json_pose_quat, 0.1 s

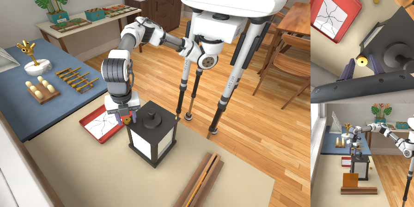R 778 -63 204, 0 0 -100, -77 64 0, 45. Base. Camera 995 247 662, -55 -43 -71, -61 79 -1
{"arm": {"position": [0.778, -0.063, 0.204], "rotation": [0.001, 0.426, -0.905, 0.001], "gripper": 0.045}, "base": [0.000, 0.000, 0.000]}

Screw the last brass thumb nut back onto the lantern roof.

{"arm": {"position": [0.778, -0.063, 0.212]}}
